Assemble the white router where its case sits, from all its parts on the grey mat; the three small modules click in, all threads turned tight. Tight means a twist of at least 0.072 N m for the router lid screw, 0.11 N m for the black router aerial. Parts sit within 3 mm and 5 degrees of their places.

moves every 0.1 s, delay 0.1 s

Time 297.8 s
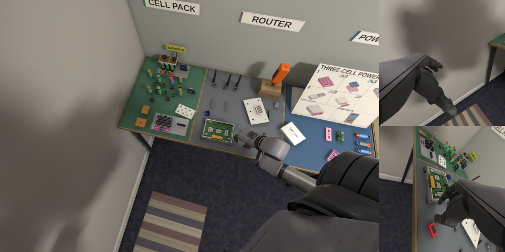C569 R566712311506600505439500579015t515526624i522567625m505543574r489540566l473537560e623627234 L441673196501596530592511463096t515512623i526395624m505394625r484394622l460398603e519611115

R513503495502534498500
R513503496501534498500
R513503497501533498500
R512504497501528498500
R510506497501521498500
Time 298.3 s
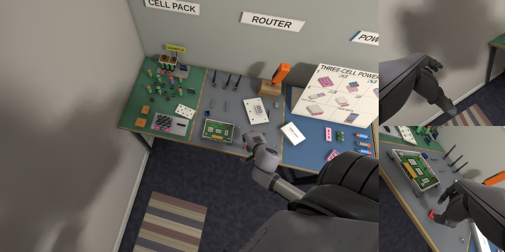C569 R573714309512599502493499600015t515526624i522568625m505543574r489540567l473537560e613632224 L441673196501596530592511463096t515512623i526395624m505394625r484394622l460398603e519611115

R507506497500513499500
hold
R500501500
hold
hold
R500504501
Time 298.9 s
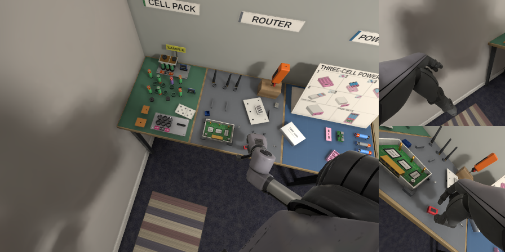C569 R576716308513599500514498599015t515525624i522568625m505543574r489540567l473537560e609634223 L441673196501596530592511463096t515512623i526395624m505394625r484394622l460398603e519611115

R500509502501500499500
R500513502
R500513501501499500500
R500511500
R500509500
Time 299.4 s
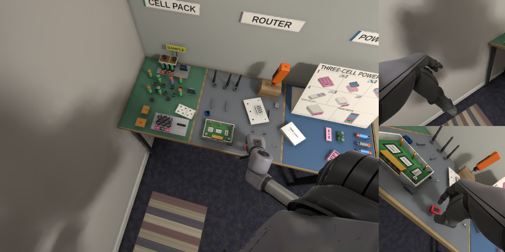C569 R576720309514599501513497599015t515525624i522568625m505543574r489540567l473537560e607636224 L441673196501596530592511463096t515512623i526395624m505394625r484394622l460398603e519611115

R500506500
hold
hold
Rt500501500i500501500
Rt500504500i500497500
Rt500506500i500494500
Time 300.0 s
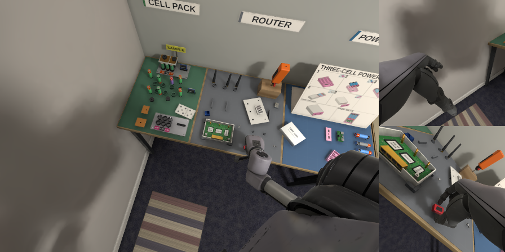C569 R576723309514599502513497599015t515526624i522568625m505543574r489540567l473537560e607636224 L441673196501596530592511463096t515512623i526395624m505394625r484394622l460398603e519611115

Ri500496500
Rt500504500i500496500
Rt500504500i500496500
Rt500501500i500497500
Rt500507498i499493498m500500499r500500498l500500499
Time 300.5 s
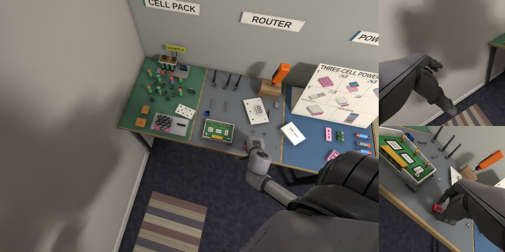C569 R576723309514599502513497599006t515532625i522562626m505543574r489540567l473537560e607636224 L441673196501596530592511463096t515512623i526395624m505394625r484394622l460398603e519611115

Rt501515495i499487495m500500497r500500497l500500497
Rt502520492i498482492r500500497
Rt503518493m500500497r500500497l500500497
Rt505519493i499481492m500500497r500500497l500500498
Rm500500497r500500497l500500498
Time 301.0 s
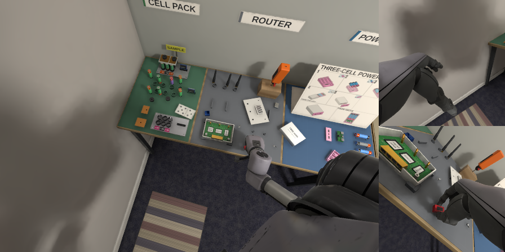C569 R576723309514599502513497599002t513535623i522560625m505543571r489540563l473538557e607636224 L441673196501596530592511463096t515512623i526395624m505394625r484394622l460398603e519611115

Rm500500497r500500497l500500498
hold
Rm500500497r500501497l500501498
R499494501500498500500
R497485502500494500500t506519494m500500497r500501498l500501498
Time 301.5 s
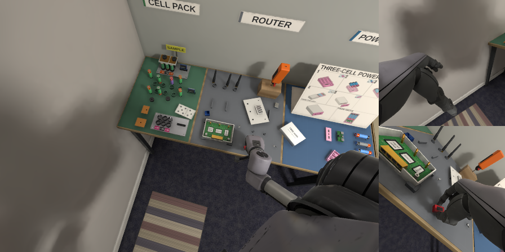C569 R576723309514599502513497599003t513534624i522560625m505543566r488541558l473538553e607636224 L441673196501596530592511463096t515512623i526395624m505394625r484394622l460398603e519611115

R492481506500485500500
R486483512500475500500m500501498r500501499l500501499
R481488515500470500500
R479491517500467500500
R477493518500466500500
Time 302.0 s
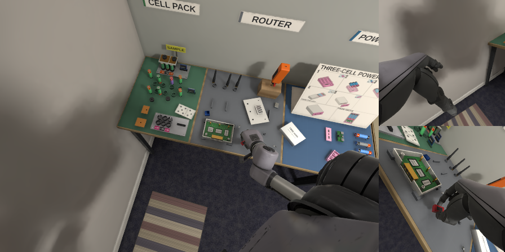C569 R570715314513599506477497597003t514534624i522560625m505544563r488542556l472539552e613633227 L441673196501596530592510463096t515512623i526395624m505394625r484394622l460398603e519611115

R477495519499466500500
R477497518499466501500
R477498518500466501500
R479500518500467500500
R479502518500467500500
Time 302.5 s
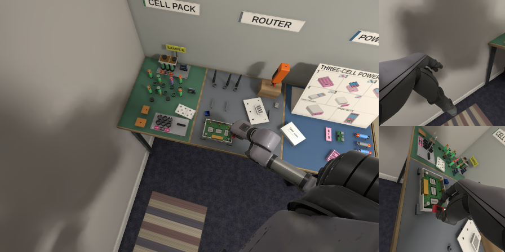C569 R558713323507599512426497567003t514534624i522560625m505544563r488542556l472539552e617633240 L441673196501596530592510463096t515512623i526395624m505394625r484394622l460398603e519611115

R483507514499475500500
R489514508499487500500
R494515503499495500500
hold
R500502501
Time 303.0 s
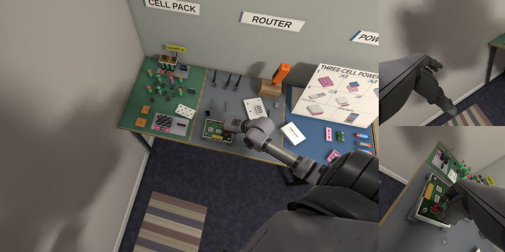C569 R552718329503599513409497542003t514534624i522560625m505544563r488542556l472539552e614636253 L441673195501596530592511463096t515512623i526395624m505394625r484394622l460398603e519611115

hold
hold
R500500499501502501500
R500501499501504501500
R500502498501506501500t506519493m500501499r500501500l500501499
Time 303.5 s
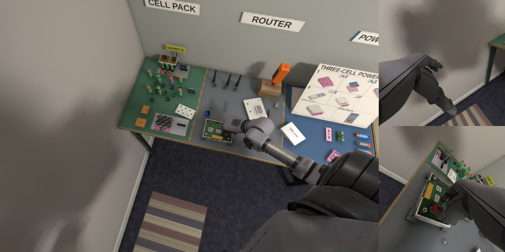C569 R552718329503599514410496543003t514534624i522560625m505544563r488542556l472539552e614637253 L441673196501596530592511463096t515512623i526395624m505394625r484394622l460398603e519611115

R500502499501506502500
R501502499501505502500
R501502500
R500502500
R499502501
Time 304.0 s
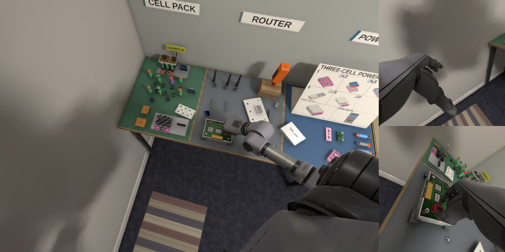C569 R552719328502599514414494550004t515534624i522560625m505545562r488543556l472540551e613637250 L441673196501596530592511463096t515512623i526395624m505394625r484394622l460398603e519611115

R500503500
R500503500i499482493
R500502500t502509497i499491497
Rt500499500i500501500
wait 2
Rt501499500i500501500
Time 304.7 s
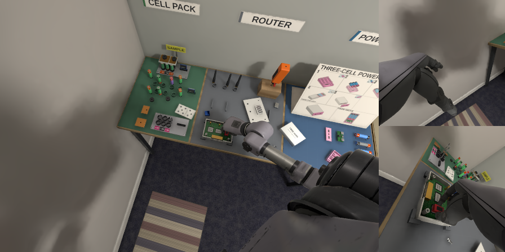C569 R552720329501599515414494550007t515532624i522562625m505545562r488543556l472540551e612638250 L441673196501596530592511463096t515512623i526395624m505394625r484394622l460398603e519611115

Ri500501500
Rt500497500i500503500
Rt500498500
Rt500498500i500501500
Rt500498500i500499500
Ri500498500
Rt500498500
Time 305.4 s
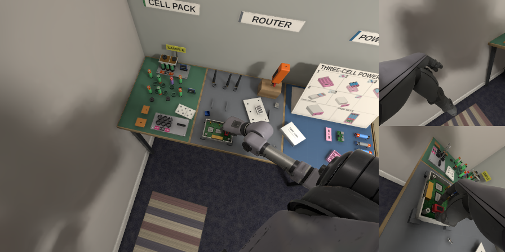C569 R552720329502599515414494550010t515530624i522564625m505545562r488543556l472540551e612638250 L441673196501596530592511463096t515512623i526395624m505394625r484394622l460398603e519611115

hold
hold
R500495500499500497500
R500490500498499494500t500498501
R500488500496498490500t500498501m500499502r500499501l500499501
R501490501495497486500i500501500m500499505r500499505l500499504
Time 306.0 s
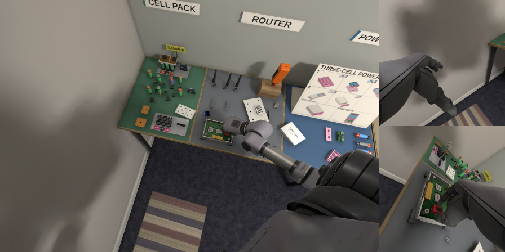C569 R552719328505599513413498550011t515529624i522563625m505545562r488543556l472540551e612638250 L441673196501596530592511463096t515512623i526395624m505394625r484394622l460398603e519611115

R503492500494496484500i500502500m500499506r500497506l500499504
R504495499494496484500m500500506r500498507l500499505
R505499499496497487500m500500506r500499505l500499504
R504503499497498491500m500500505l500499504
R503506499
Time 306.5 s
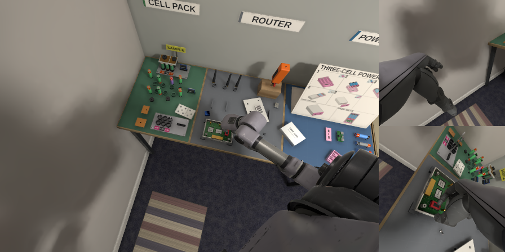C569 R554715328529595506413524543012t515528625i522565625m505544571r489540564l473538557e606641253 L441673196501596530592511463096t515512623i526395624m505394625r484394622l460398603e519611115

R501505500r500500501
R501505500i500501501
R501506499
R502508499i500504502
R503509498
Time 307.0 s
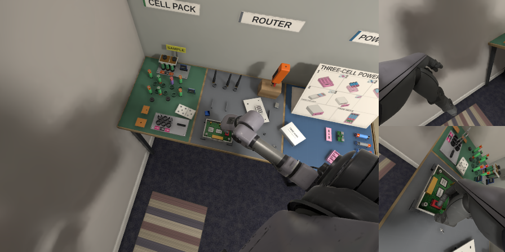C569 R555717328532595505414527542010t515527625i522561624m505544574r489540566l473538559e604642253 L441673196501596530592511463096t515512623i526395624m505394625r484394622l460398603e519611115

R504510498i501508502
R504511497i501511503
R505512497i501513504
R506513496i501516505
Ri502519505
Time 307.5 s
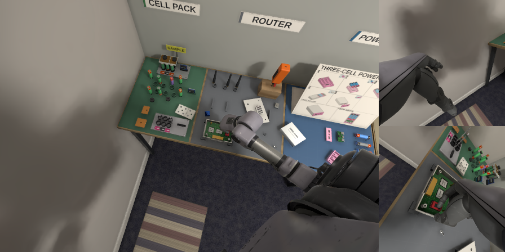C569 R554718329531595505413526542007t515528625i521556622m505544574r489540566l473538559e603643253 L441673196501595530592511463096t515512623i526395624m505394625r484394622l460398603e519611115

R507512496i502522505
Ri502524506
Ri502526506
R507509496i503529506
R507499496t500496500i503535505
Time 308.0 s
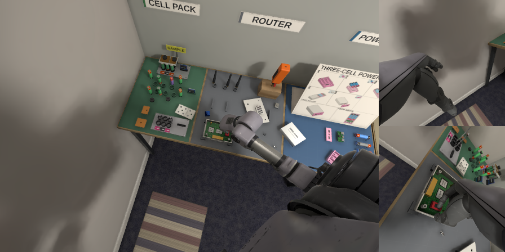C569 R554718329531595505413526542007t515528625i521555622m505544574r489540566l473538559e603643253 L441673196501595530592511463096t515512623i526395624m505394625r484394622l460398603e519611115

R505489498501500498500t500494500i504539503
R493482507505496501500i504537500
R480481518509492504500i502525498
R472485528512489506500i499489500
R470494532513488507500i498477501m500500501
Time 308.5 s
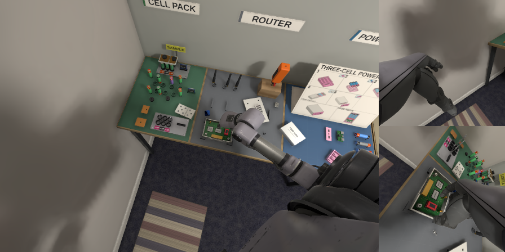C569 R551711332529595512411523539033t515522625i525597625m505544574r489540566l473538559e605642255 L441673196501596530592511463096t515512623i526395624m505394625r484394622l460398603e519611115

R467499534513487508500i498478500
R467501535513487509500
R468504534512487509500
R470508532511488509500
R479513523509490507500
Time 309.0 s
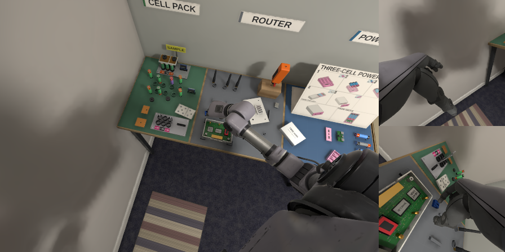C569 R535710350511592537402503521021t515522625i523572626m505544574r489540566l473538559e595646262 L441673196501596530592511463096t515512623i526395624m505394625r484394622l460398603e519611115

R489516513506494505500
R496513504503497503500
hold
hold
hold
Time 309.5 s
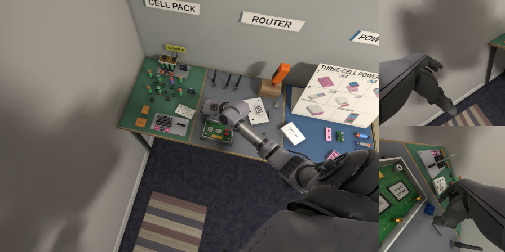C569 R528716357500588547401494511021t515522625i523572626m505544574r489540566l473538559e589647267 L441673196501596530592511463096t515512623i526395624m505394625r484394622l460398603e519611115

R500506499500499500500
R500512499500498500500
R500514500500497501500
R500512500
R501509500
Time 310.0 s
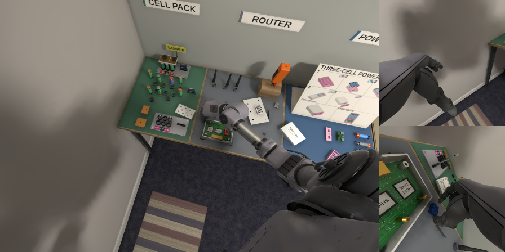C569 R528720357497588547401493508021t515522625i523572626m505544574r489540566l473538559e588647268 L441673196501596530592511463096t515512623i526395624m505394625r484394622l460398603e519611115

R500508499
hold
R500502500
hold
Rt500504500i500495500
Rt500505500i499494500
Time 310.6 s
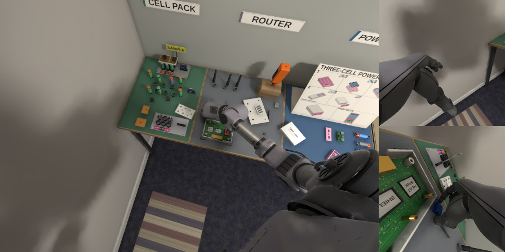C569 R528723357497588547401493508021t515522625i523572626m505544574r489540566l473538559e587647269 L441673196501596530592511463096t515512623i526395624m505394625r484394622l460398603e519611115

Rt500505500i499493500
Rt500505500i500495500
Rt500506498i499494498m500500499
Rt501513497i499488496m500500497r500500497l500500498
Rt502518494i499482493
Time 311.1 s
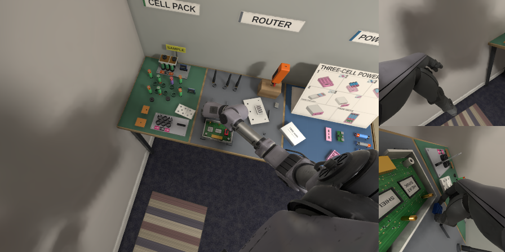C569 R528723357497588547401493508012t515528624i522564626m505544574r489540566l473538559e587647269 L441673196501596530592511463096t515512623i526395624m505394625r484394622l460398603e519611115

Rt503519494i499482493m500500497r500500497l500500498
Ri498481493m500500497r500500497l500500498
Rm500500497l500500498
Rm500500497r500500497l500500498
R500494500m500500497r500501497l500500498
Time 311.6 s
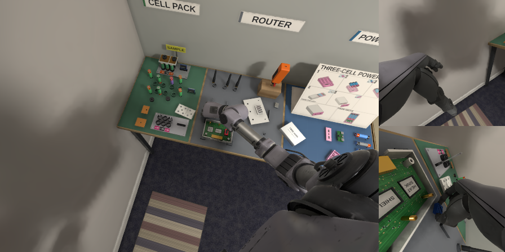C569 R528723357497588547401493508010t514529624i522564625m505544569r489540561l473538556e587647269 L441673196501596530592511463096t515512623i526395624m505394625r484394622l460398603e519611115

R500483500500501500500
R501472494500504500500m500500497r500501497l500501498
R502465484500509500500
R503471470500511500500m500500497r500501498l500501498
R504483457500512500500
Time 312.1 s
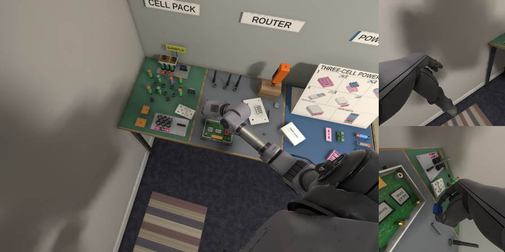C569 R529711353501588547401493516010t514529624i522564625m505544565r488542557l473539553e591647264 L441673196501596530592510463096t515512623i526395624m505394625r484394622l460398603e519611115

R506500454500512500500
R505515458500512500500t505518495m500501499r500501500l500501499
R503523471500509500500
R501524485500505500500
R501518496t504517495i498483494
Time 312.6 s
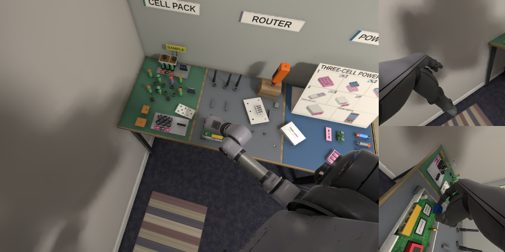C569 R531714334510589545406493534010t514529624i522563625m505545562r488543556l472540551e590648241 L441673195501596529592511463096t515512623i526395624m505394625r484394622l460398603e519611115

hold
R500502500
Rt504516495i499484494
R500501500
Rt504515496
R500500500501501501500t504516495
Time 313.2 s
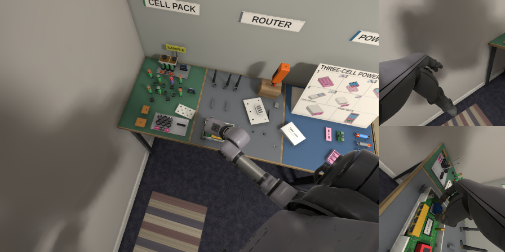C569 R531718333510589545406493534011t515529624i522564625m505545562r488543556l472540551e588648240 L441673196501596530592511463096t515512623i526395624m505394625r484394622l460398603e519611115

R500501500502503502500t503517495i498483494
R500502499502504503500t503518495
R499502500502504503500i498482493
R499502500501504502500
R499502500501502501500t504517495i499483494
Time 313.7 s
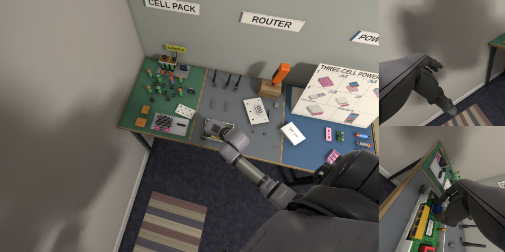C569 R531719333509588547409489539011t515529624i522563625m505545562r488543556l472540551e587648239 L441673196501596530592511463096t515512623i526395624m505394625r484394622l460398603e519611115

R499502500
R500503500
R500503500
R500503500
Rt502509498i499492498
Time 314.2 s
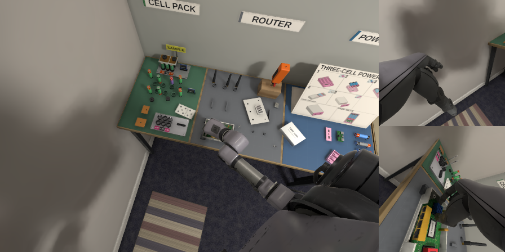C569 R531720333509587548409488540011t515529624i522563625m505545562r488543556l472540551e586648238 L441673196501596530592511463096t515512623i526395624m505394625r484394622l460398603e519611115

Rt501500500i500499500
Rt500499500i500501500
hold
Rt500499500
Rt501499500i500501500
Rt501496500i500503500
Rt501496500i500504500
hold
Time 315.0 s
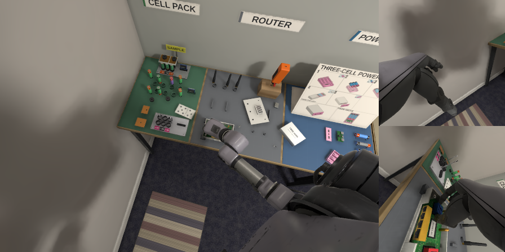C569 R531720333509587548409488540015t515526624i522566625m505545562r488543556l472540551e586649238 L441673196501596530592511463096t515512623i526395624m505394625r484394622l460398603e519611115

Rt501497500i501504500
Rt501496500i501505500
hold
Ri500506501
Rt500496501
hold
R499498500499501499500t500495501i501506501
R499493500499502497500
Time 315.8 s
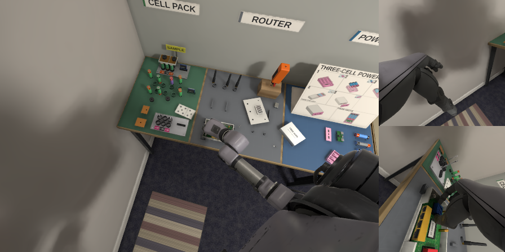C569 R531720333509587548409488540016t515525624i522567625m505545562r488543556l472540551e586648238 L441673196501596530592510463096t515512623i526395624m505394625r484394622l460398603e519611115

R500489500498503493500i501506501
R502489499497504488500t499500500
R503490499495506485500t500502500i500498500m500499502r500499502l500499502
R505492499495507485500t500503500i500496500m500499507r500499505l500499504
R506496499496506487500m500498507r500499505l501498505
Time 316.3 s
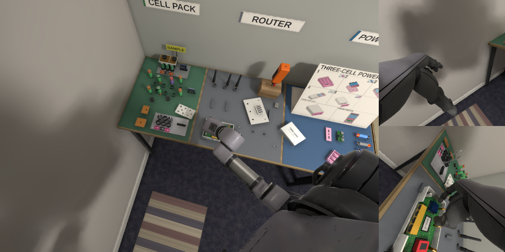C569 R533715332528587541412506547021t515522624i523572626m505544564r488542557l472539552e582649237 L441673196501596530592511463096t515512623i526395624m505394625r484394622l460398603e519611115

R507501498497504490500m500499507r500499505l500498505
R505504498498502494500m500500505r500499505l500499504
R502505499r500499504l500500503
R501506500m500500502
R501507499m500500501r500499501
